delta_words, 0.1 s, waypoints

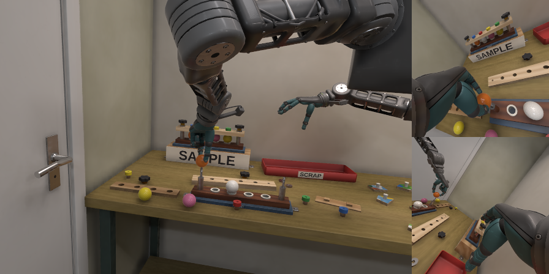R 376 165 1176, -50 87 0, -87 -50 2, 96, tips 15 -12 123, 21 106 124, 4 106 125, -13 107 122. L 7 258 876, 1 100 0, 34 0 -94, 19, tips 16 -23 124, 15 -69 125, 6 -45 63, -10 -43 56. Base. Camera 1263, 1 22 98, 100 -6 0

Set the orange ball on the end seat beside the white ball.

R right 0 L right 50 down 69 near 7 cw 10 close 16t501490498i501508498m500501500r500501500 B500500500
